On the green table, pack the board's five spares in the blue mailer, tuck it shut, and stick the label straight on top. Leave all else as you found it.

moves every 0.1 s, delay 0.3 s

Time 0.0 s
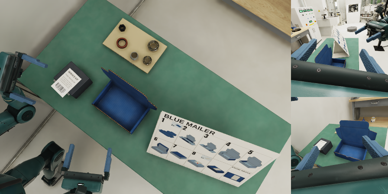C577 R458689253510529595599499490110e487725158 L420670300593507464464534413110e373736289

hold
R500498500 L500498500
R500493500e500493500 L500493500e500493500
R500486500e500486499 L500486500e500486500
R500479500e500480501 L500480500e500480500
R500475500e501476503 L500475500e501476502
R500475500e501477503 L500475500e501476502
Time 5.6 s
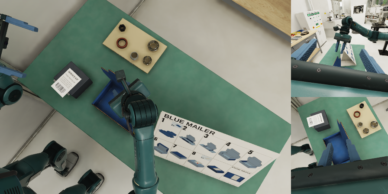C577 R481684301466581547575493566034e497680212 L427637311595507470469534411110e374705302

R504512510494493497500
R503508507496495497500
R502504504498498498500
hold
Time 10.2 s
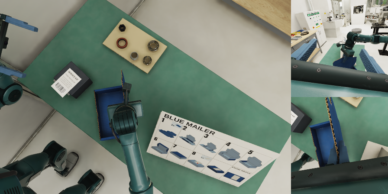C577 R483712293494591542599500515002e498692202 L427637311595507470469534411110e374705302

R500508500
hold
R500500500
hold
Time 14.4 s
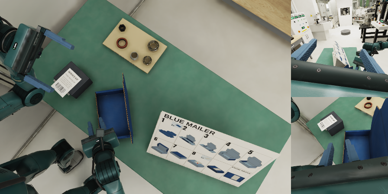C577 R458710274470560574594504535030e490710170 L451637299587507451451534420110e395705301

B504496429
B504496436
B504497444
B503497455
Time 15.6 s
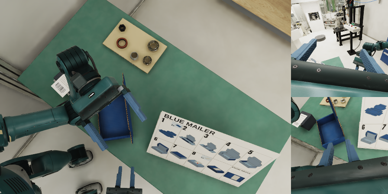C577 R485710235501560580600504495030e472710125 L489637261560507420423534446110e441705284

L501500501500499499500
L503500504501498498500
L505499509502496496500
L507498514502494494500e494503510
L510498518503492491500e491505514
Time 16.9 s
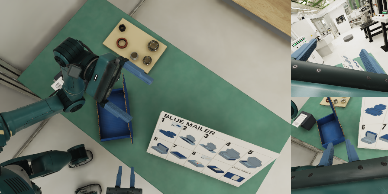C577 R485710235501560580600504495030e472710125 L498635282584497446462568437110e432708296

L504492562532470482500e471501525
L503493569536465485500e473500521
L501494570537463489500
L498496567536464493500
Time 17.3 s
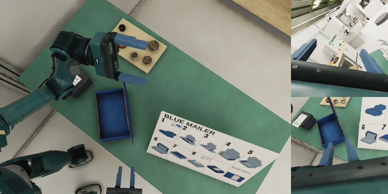C577 R485710235501560580600504495030e472710125 L501632306596486477505593463110e421709307

L495496562536464497500
L491496557537464500500
L488495550539465502500
L486494543541466505500
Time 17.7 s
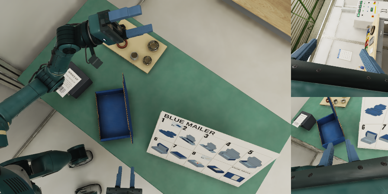C577 R485710235501560580600504495030e472710125 L501629331596474513524596517110e411709315

L485493535543466507500
L485492527545467510500
L488494519546468513500
L492496512547469515500
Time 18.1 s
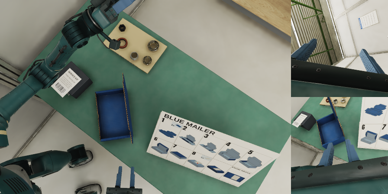C577 R485710235501560580600504495030e472710125 L495626356580457543490561579110e405708318

L496500506548470516500
L501505501549472518500
L506511497548473521500
L509517496547475522500
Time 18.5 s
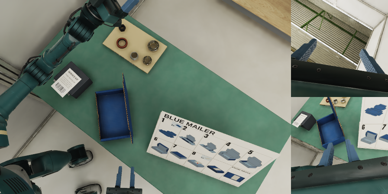C577 R485710235501560580600504495030e472710125 L490624363569441542443493582110e400708321

L512523496547478523500
L515531497546480524500
L515536500544482524500e491497504
L514541503542484525500e492498503
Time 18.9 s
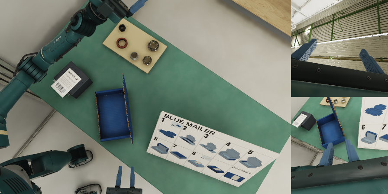C577 R485710235501560580600504495030e472710125 L493630362575439526434430526110e395707323

L512545507540485525500e490497504
L509547511538487525500e490496505
L505548514535490525500e491496504
L502547516532491525500e491495504
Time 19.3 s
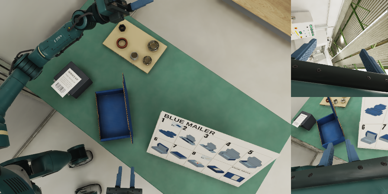C577 R485710235501560580600504495030e472710125 L499646362590458514467415458110e391705325

L498545517529493524500e492495503
L496543519526494522500e493496503
L493539519523495521500e494496503
L492535518520496519500e494497502
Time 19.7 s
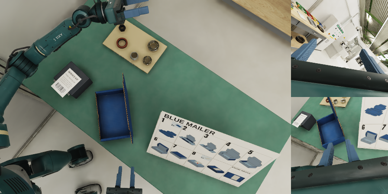C577 R485710235501560580600504495030e472710125 L501666368598487515505443418110e387704327

L491529517518497517500e495497502
L491526516515497515500e496497502
L491520513511498512500e497498501
L492515510508499509500e498498501
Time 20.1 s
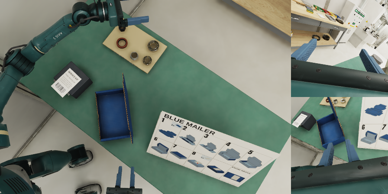C577 R485710235501560580600504495030e472710125 L498682376597511522524477406110e384702328

L494510507506499507500e498499501
L497506504504499504500
L499502502
hold
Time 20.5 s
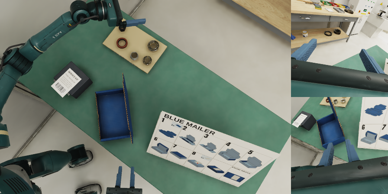C577 R485710235501560580600504495030e472710125 L494690382593523527529497404110e383701328

L500500500
hold
L501501499500500501460
R501504504501499500500 L501510495499500504460
R502508508503498500500 L502521489497500507460
R502511510504497499500 L504531483496500511462
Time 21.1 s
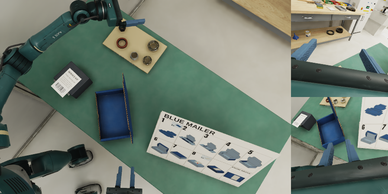C577 R485710235501560580600504495030e472710125 L494691383593525528529500404110e382701329

R503512510505496499500 L505537479496500514500
R503513511505496499500 L505542476496500515500
R504514513505496499500 L505546475495500516500
R504514513505496499500 L505547474495500517500
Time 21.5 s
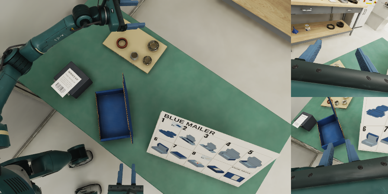C577 R486712237500558581600504497030e471712126 L495697379590533528529500404087e382702328

R503513513505496500500 L505546474495500517500
R503512512505496500500 L504545474495500517500
R503512511505496499500 L504543476495500516500
R503510509504497499500 L503538478496500514500
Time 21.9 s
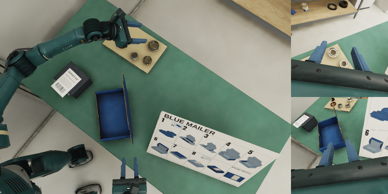C577 R488719243495551586600502505030e469716129 L497719368579557524530500404063e386704327

R502509507503498499500 L502532481497501512500
R501507506503498499500 L502524486497500509500
R501506506503498500500 L502518489498500507500
R502504504 L501510494
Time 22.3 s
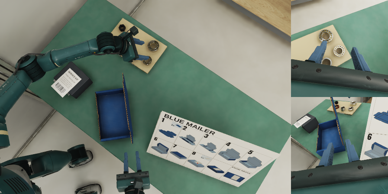C577 R489724248490545589599501511030e467719132 L499737358563575520530500405063e394707324

hold
hold
hold
L503510503
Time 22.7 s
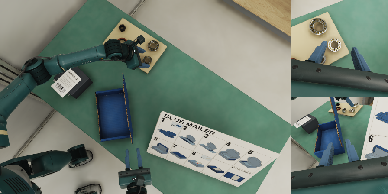C577 R490726250488542590599500513030e466721134 L500745353555582517530500404063e398708321

L506519506
R500500500 L507524507500499500500
L507523507
L506520506500499500500
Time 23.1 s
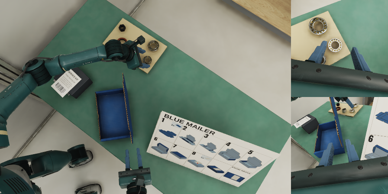C577 R489726250488542590599500513030e466721134 L501748354555582517530500404063e399708321

L505515505
L502509503
hold
hold
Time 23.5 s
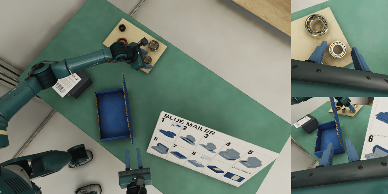C577 R489726250488542590599500513030e466721134 L504758357554582518531500405063e404710318

L500499500500500500468
hold
hold
hold
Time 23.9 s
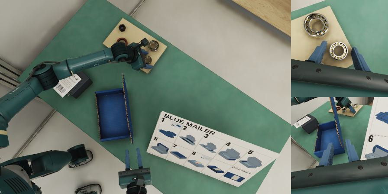C577 R489726250488542590599500513030e466721134 L504759357555582518531500405062e405710317

hold
hold
L500498500
L499487500
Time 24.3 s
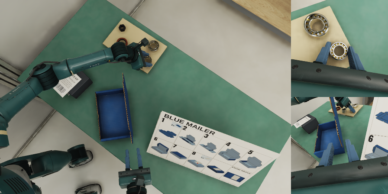C577 R489726250488542590599500513030e466721134 L504759357554582518531500405043e405710317

L496475500
L484470500500501500500e480496510
L471474499500503500500
L458483495499506501500
L450492489499507501500
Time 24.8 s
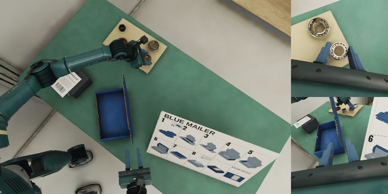C577 R489726250488542590599500513030e466721134 L503752357555582518531500405043e403709319

L451496478499508501500
L458496467499508502500
L467496456499508502500
L476496449499508502500
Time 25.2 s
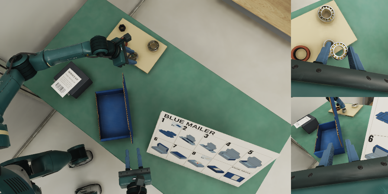C577 R489726250488542590599500513030e466721134 L484745354555582514523501403043e385707325

L485497446499507501500
L492497446499506501500
L497497445499506501500
L501497444499505501500
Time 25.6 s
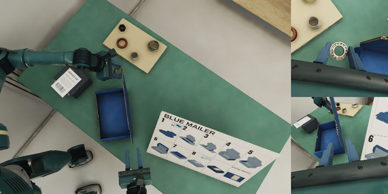C577 R489726250488542590599500513030e466721134 L472743334554584507511501401043e368700328

L504496444500504501500
L506496445500504501500
L508497447499504500500
L509497448499504500500
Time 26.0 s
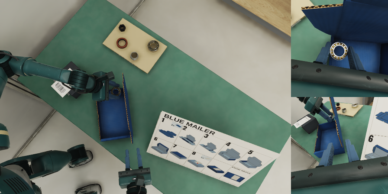C577 R489726250488542590599500513030e466721134 L471743311554584502504500400043e368703327

L508497454500504500500
L507498461500503500500
L506499470499502500500
L504499478
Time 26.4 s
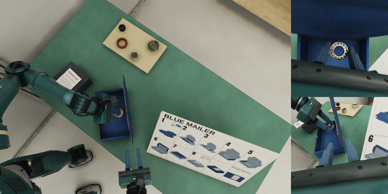C577 R489726250488542590599500513030e466721134 L475742288553585499498500400043e379714321

L502499488500501500500
hold
hold
hold
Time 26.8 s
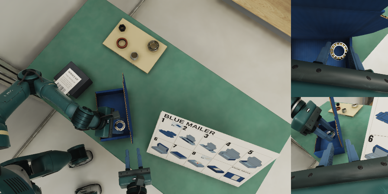C577 R489726250488542590599500513030e466721134 L477741276553585497496500400043e388720315

hold
L502505507
L504513513
L505523510
L505530503
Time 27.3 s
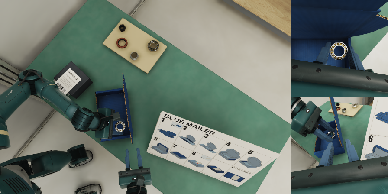C577 R489726250488542590599500513030e466721134 L477741276553585497495500400043e388720315

L504530499
L503527499
L501522500
L500517500500500500515
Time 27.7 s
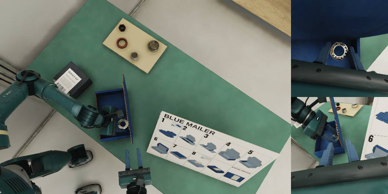C577 R489726250488542590599500513030e466721134 L480752279553585497495500400043e385721314

L500509500500500500508
L500504499
hold
L500498500
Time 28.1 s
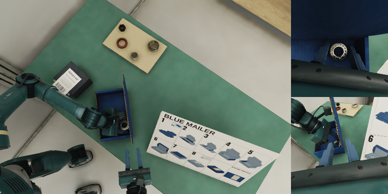C577 R489726250488542590599500513030e466721134 L480761280553585497495500400052e384723312

L498488500
L496476501500500500507
L494466504
L493463511500499500500
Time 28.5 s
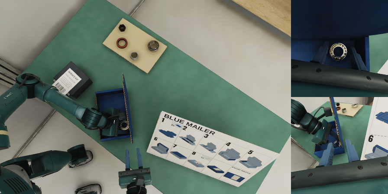C577 R489726250488542590599500513030e466721134 L480761279553585497495500400051e384724312

L489474526500498500500e488485515
L485488541500496500500e475481517
L485498548500495500500e469476519
L487500551500495500500
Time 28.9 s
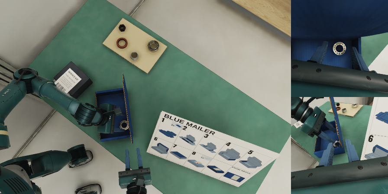C577 R489726250488542590599500513030e466721134 L477746283553585498496500400058e384719316

L489501552500495500500
L491501551500495499500
L495501552501494499500
L499501552501494500500
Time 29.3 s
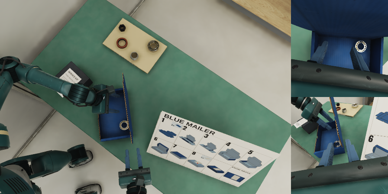C577 R489726250488542590599500513030e466721134 L471745303553585501503500400058e372709324

L505501552500493500500
L510501551500493499500
L517501548501493499500
L523500544501493499500
